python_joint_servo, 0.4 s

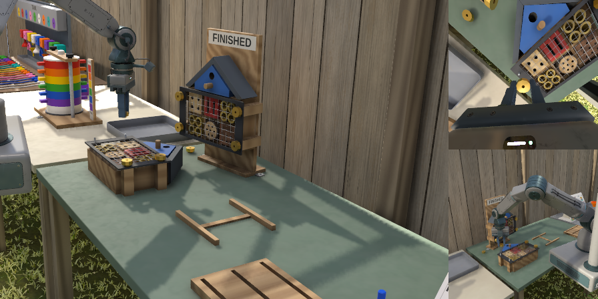R joints -73 55 -47 93 47 54 37, 472 375 167, 0 -1 -100, -47 -88 1, 27. Torso joints 609. Base. Camera 119 -1332 597, 36 88 -30, 93 -37 3
arm.servo_j([-1.272, 0.958, -0.812, 1.620, 0.812, 0.939, 0.653])
arm.gripper.move(0.027)
torso.move(0.609)
base.move(0.000, 0.000, 0.000)

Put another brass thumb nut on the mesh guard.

arm.servo_j([-1.253, 1.009, -0.801, 1.563, 0.839, 0.938, 0.614])
arm.gripper.move(0.019)
